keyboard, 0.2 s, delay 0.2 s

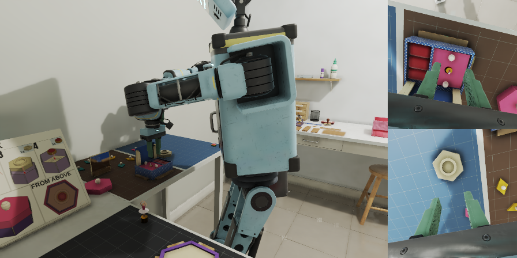R -193 313 1345, 0 100 0, -57 0 -82, 38. L -177 383 1062, 2 100 -2, -59 -1 -81, 38. Base. Camera 493, 0 25 97, 100 1 0

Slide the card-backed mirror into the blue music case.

L> a1 r22 w1 i1
